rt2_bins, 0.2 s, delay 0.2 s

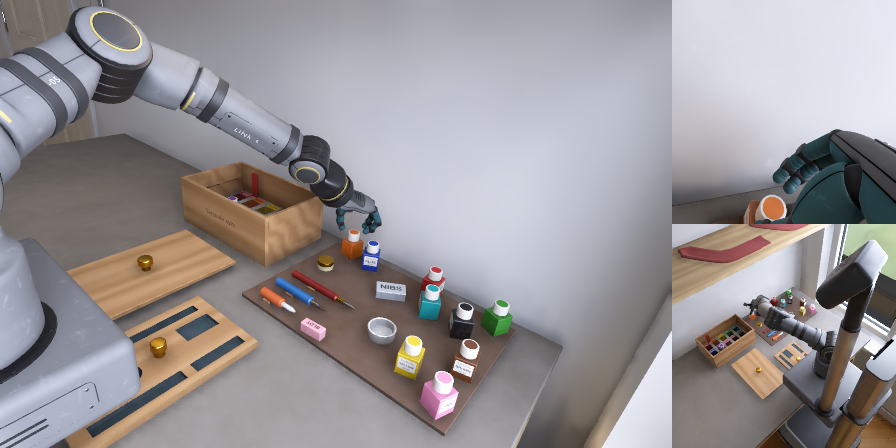R 666 -4 78, 27 30 -91, 73 -68 -1, 35, tips 12 16 105, 18 63 106, 4 63 105. Base. Camera 47 -443 472, 70 55 -46, 65 -75 9

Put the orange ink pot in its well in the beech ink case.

0 128 128 128 128 128 128 145 128 128 128 128 128 128 128 128 128 128 128 128
